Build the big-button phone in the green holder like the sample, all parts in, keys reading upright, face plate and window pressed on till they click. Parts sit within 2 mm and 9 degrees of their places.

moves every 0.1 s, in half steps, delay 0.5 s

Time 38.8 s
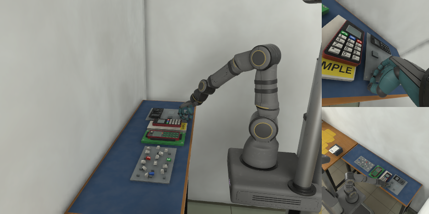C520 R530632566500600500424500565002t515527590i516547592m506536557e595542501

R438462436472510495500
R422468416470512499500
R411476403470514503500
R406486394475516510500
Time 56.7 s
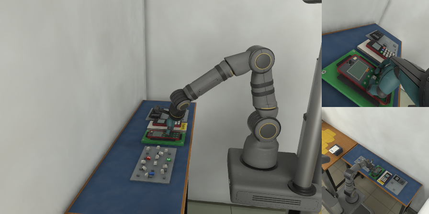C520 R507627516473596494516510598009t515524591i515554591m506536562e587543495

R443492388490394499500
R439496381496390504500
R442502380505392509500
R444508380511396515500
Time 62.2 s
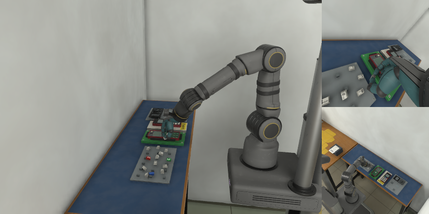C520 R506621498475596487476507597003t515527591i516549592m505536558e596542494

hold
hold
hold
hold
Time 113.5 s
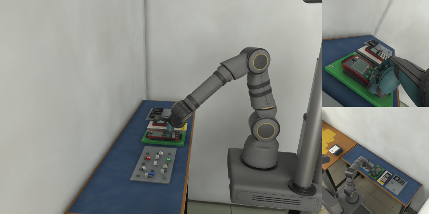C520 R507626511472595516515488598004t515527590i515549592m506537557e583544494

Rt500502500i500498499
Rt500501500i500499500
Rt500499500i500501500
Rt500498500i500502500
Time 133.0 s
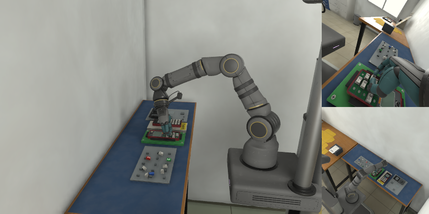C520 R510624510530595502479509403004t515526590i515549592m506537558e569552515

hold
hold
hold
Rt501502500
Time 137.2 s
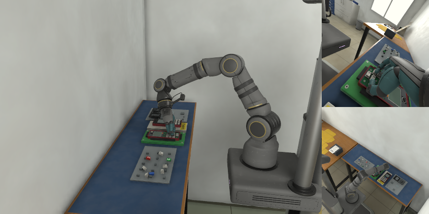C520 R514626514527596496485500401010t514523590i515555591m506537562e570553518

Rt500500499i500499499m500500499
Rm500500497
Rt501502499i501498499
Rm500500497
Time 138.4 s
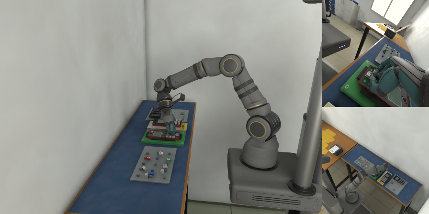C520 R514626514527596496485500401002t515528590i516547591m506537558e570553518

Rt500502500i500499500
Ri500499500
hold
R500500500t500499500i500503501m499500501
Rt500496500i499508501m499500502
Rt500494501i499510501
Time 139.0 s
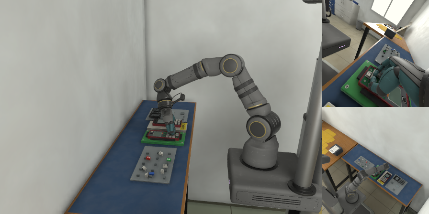C520 R514626514527596496485500401000t515530590i516544591m506537557e570553518

Ri499508500m500500502
Ri499506500m500500502
Rt500499500i499504500
Rm500500502
Ri499502501
hold
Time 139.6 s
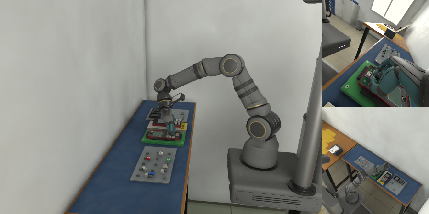C520 R514626514527596496485500401004t515527590i515550591m505537559e570553518

Rm500500501
hold
Ri500500501
hold
R500496498502502500500t500499500i500501501
R499486490508506503500
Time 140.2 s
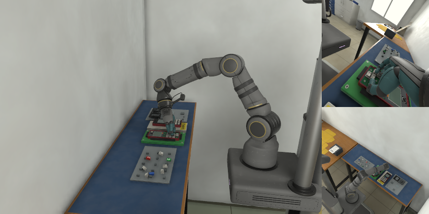C520 R514626514527596496485500401010t515524591i514556591m505537562e570553518

R498476480518514506500i499501500
R494474463535528508500
R493478447551544509500i500499499
R491486431565560509500
R488490418574572507500
R485496408572582505500
R482498402565590511500
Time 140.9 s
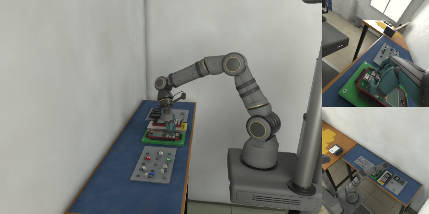C520 R514624512525597500481505402011t515523591i514557592m505537562e572551516

R482500400552594523500
R482502400542594538500
R487506404535588554500
R489512410534580562500
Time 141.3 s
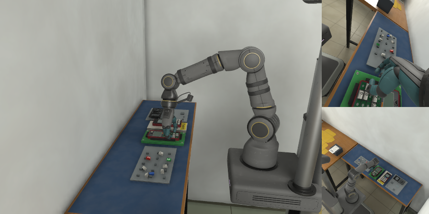C520 R512622502527592528449538423011t515523591i514556591m505537562e583544502

R492516423534568564500
R492520437532556559500
R492522455529542549500
R495524471524528537500
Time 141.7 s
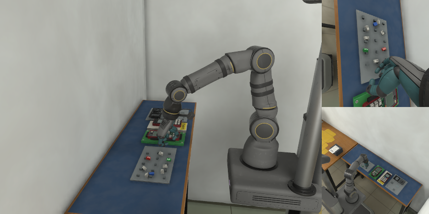C520 R510622485534586539415545474011t515523591i514556591m505537562e587543495

R497516488514516521500
R498508496
hold
hold
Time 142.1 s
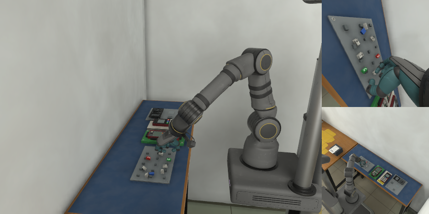C520 R508624474522587544402518512011t515523591i514556591m505537562e583544491

hold
hold
hold
R500500504
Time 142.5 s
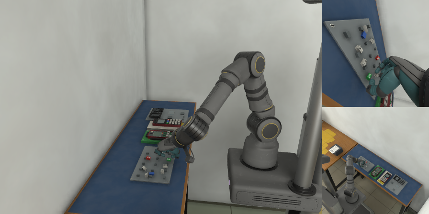C520 R507627470513585551403500526011t515523591i514556591m505537562e577546488

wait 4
R500498502
hold
hold
R500506500
R498514498
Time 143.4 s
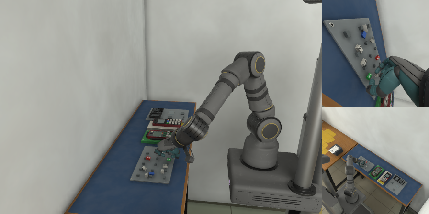C520 R507627470513585551403500526011t515523591i514556591m505537562e577546488

R498518496
R498516496500502500500
hold
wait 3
Rt500505500i501495500
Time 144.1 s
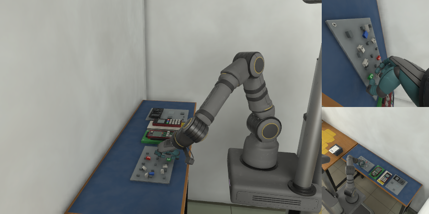C520 R507629470514585551403500526011t515523591i514556591m505537562e576546487

hold
hold
Ri500495500
Ri500495500
Rt500498500i499500500
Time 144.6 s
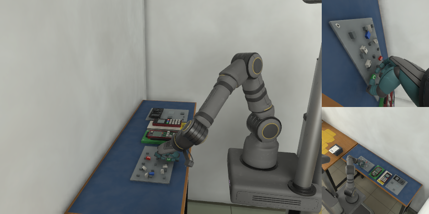C520 R507630469514585551404500527011t515523591i514556591m505537562e575547487

Rt500499499i500499499m500500499
Rm500500497
Rt500502499i500497499
Rm500500497
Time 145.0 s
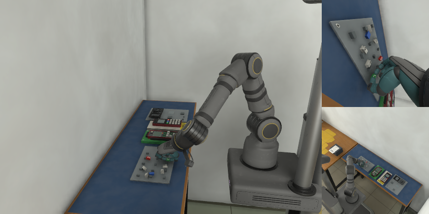C520 R507630469514585551404500527004t515527591i515551592m505537562e575547487

Rt500501500i500500501m500500502
Rt500503499i500499499m500500501
Rm500500499
Rt500503499i500498499
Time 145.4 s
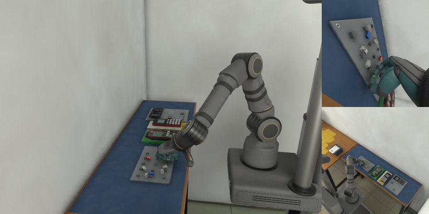C520 R507630469514585551404500527004t515526590i515549591m505537561e575547487

R498494500
R498486496m500500498
R496474504494510501500
R494466520481528504500
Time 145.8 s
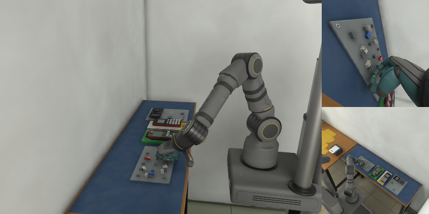C520 R507630469514585551404500527004t515527590i515549592m505537561e575547487

R491460551467554509500
R490460579454578518500
R492466604449594527500
R493476614448602537500
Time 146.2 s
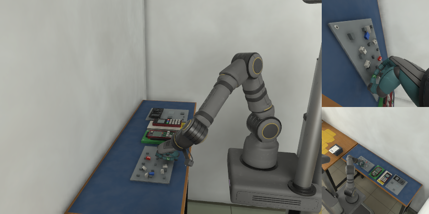C520 R507629469514585551404500527003t514527590i515550592m505537558e575547487

R496486620451606545500
R498494620459608552500
R500500617466606557500
R501506609476602560500
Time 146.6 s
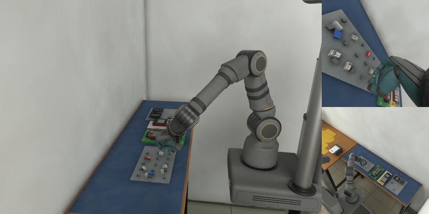C520 R506624475521592533413502550003t514527590i515550592m505537557e579545489

R503512593486590555500
R501518570494572544500
R502520544499548530500
R500514522500526516500
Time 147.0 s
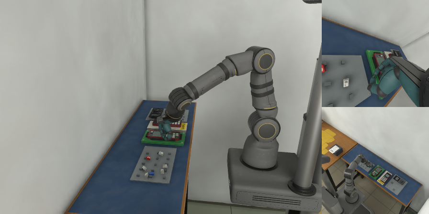C520 R505621495500600493463507593003t514527590i515550592m505537557e586543493

hold
hold
hold
hold
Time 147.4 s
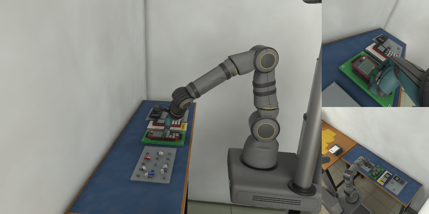C520 R504623510466594492510512599003t514527590i515550592m505537557e590542494

hold
hold
hold
hold
hold
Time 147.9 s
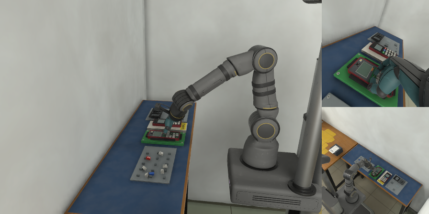C520 R504624511461592495516512598003t514527590i515550592m505537557e589542494

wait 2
R500506500500502504500
R498512498501502510500
R500516498
R498512500
R498508504
R495504508
hold
Ri501497498
hold
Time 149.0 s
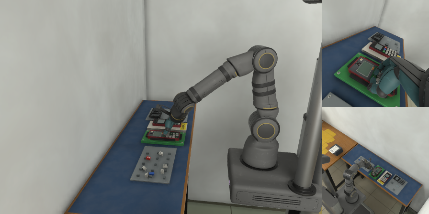C520 R503625511458591496517512598003t514527590i515550592m505537557e589542494

hold
Rt500501500i500499500
Rt500501500i499500500
Rt500499500i499501500
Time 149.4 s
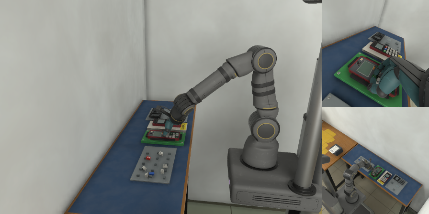C520 R503627512457590496517512598003t514527590i515550592m505537557e588542494

Rt500498500i500502500
Rt500497500i500503500
Ri499505500m500500502
Rt500499500m500500503
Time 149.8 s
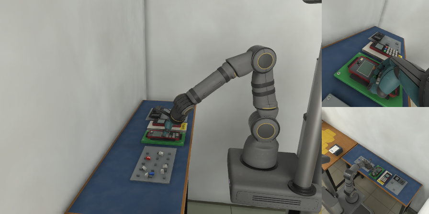C520 R503627512457590496517512598004t514527590i516549591m505537557e588543494

Rm500500504
Rm500500503
Rm500500502
hold
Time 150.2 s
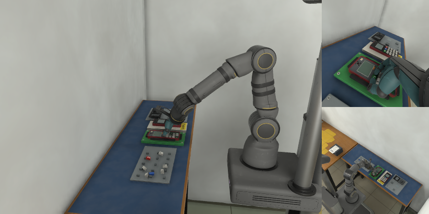C520 R503627512457590496517512598005t514526591i515550591m505537557e588543495

Rm500500501
hold
hold
hold
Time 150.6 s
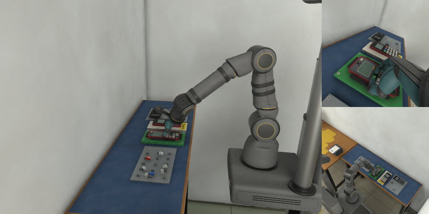C520 R503627512457590496517512598009t514524591i514555591m505537561e588543495

hold
hold
hold
Re501500492
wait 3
Re501500490
hold
hold
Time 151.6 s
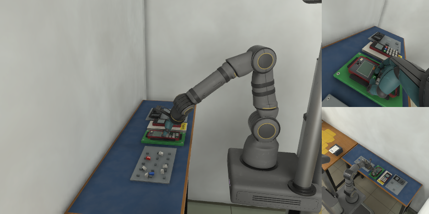C520 R503627512457590496517512598009t514524591i514555592m505536562e588543494

Re501500486
hold
Re502502480
hold
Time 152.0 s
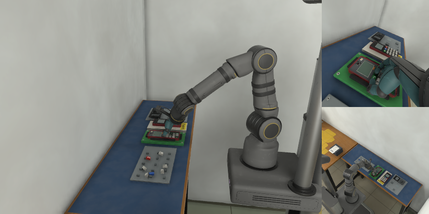C520 R503627512457590496517512598009t514524591i514555592m505536562e588542493

Re503502472
Re502504464
Re501506448
Re502510436
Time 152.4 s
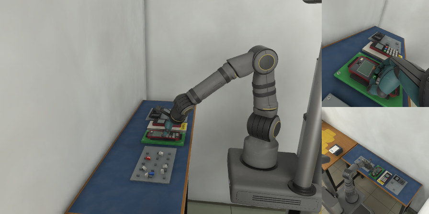C520 R503627512457590496517512598009t514524591i514555592m505536562e588543491

Re501516426
Re500522420
R498494498500500502500t500501500i500499500e505524428
R497480488502502502500t500502499i500498499m500500498e513516451
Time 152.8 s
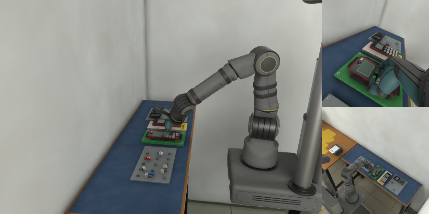C520 R503627512457590496517512598009t514524591i514555592m505536562e589543488

R497472468503502506500t500501500i500499500m500501500e522512462
R498474440509504511500t500502499i500498499m500500499e529516453
R497486411514504518500m500500498e533530431
R495496389518506522500
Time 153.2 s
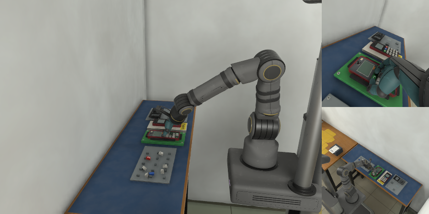C520 R503627512457590496517512598009t514524591i514555592m505536562e589545476

R494506381520506524500t500499501i500500501m500500502
R493518387518508522500i500501501m500500502
R495528409514506519500
R494536437511504513500m500500501
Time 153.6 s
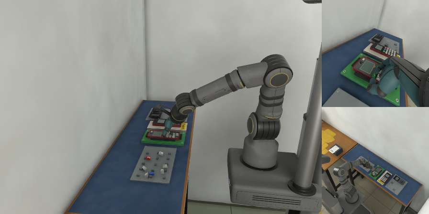C520 R502623505453588499518510598007t514526590i515554591m505537561e592548468

R495532465507502509500
hold
R498508496
hold
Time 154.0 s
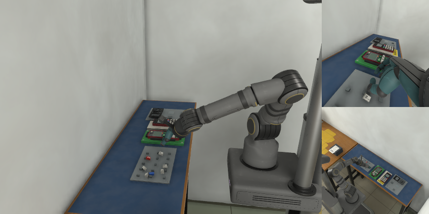C520 R501623488443582510520502598006t514526590i515553591m505536561e597557453

hold
hold
hold
hold
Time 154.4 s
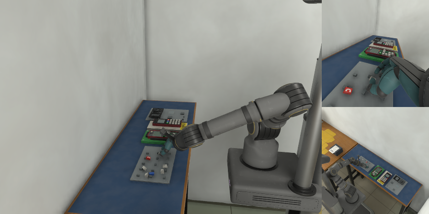C520 R500628480438577515522498597007t514525591i515554592m505536562e598564445

hold
hold
R498504502
R498510502
R498510502500498500500
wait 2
R498500504500500500500
hold
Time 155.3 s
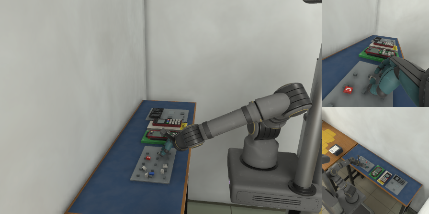C520 R501629480438577515522499598007t514525591i515554592m505536562e598564445

hold
R500498502t500503500i500497500
Rt500505500i500495500
hold
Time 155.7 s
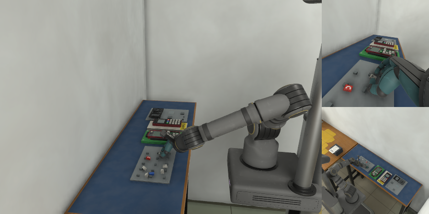C520 R500630480438577515521498598007t514525591i515554592m505536562e598565445

R500500502i500495500
Rt500502500i500495500
Rt500502500i500495500
Rt500499499i500499499
Rt500501498i500498498m500500498
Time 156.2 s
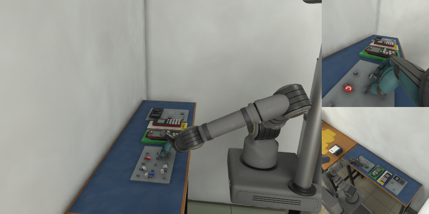C520 R500630480438577515521498598004t514527591i515552592m505536562e598565445

hold
Rt501503499i501497499m500500497
Rm500500497
hold
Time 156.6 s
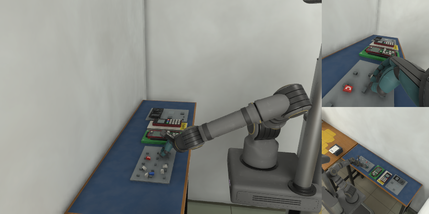C520 R500630480438577515522498598000t514530591i515547592m505536562e598565445

Rm500500498
hold
hold
hold
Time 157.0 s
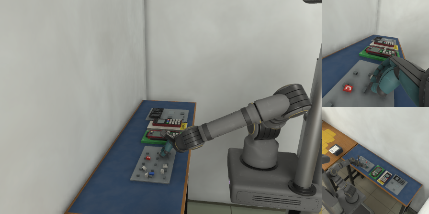C520 R500630480438577515521498598000t514529590i516547591m505536560e598565445

hold
R498500504
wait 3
Re503510492
Re511532475
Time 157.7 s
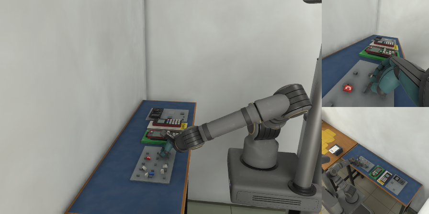C520 R500630480438577515521498598000t515529591i516547592m505536557e598565445

Re516554461
Re519570454
Re519578454
Re514584457
